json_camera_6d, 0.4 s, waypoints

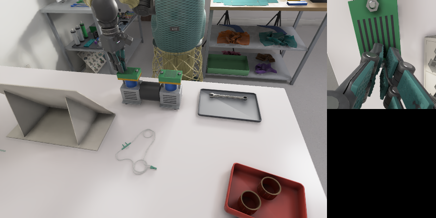R -188 -182 801, 6 71 71, -59 59 -54, 8. Base. Camera 603, -5 -70 -71
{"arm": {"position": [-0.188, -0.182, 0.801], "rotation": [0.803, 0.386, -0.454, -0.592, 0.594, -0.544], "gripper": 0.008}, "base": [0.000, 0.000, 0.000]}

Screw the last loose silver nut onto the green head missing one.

{"arm": {"position": [-0.188, -0.182, 0.801], "rotation": [0.760, 0.427, -0.491, -0.648, 0.560, -0.516], "gripper": 0.000}, "base": [0.000, 0.000, 0.000]}
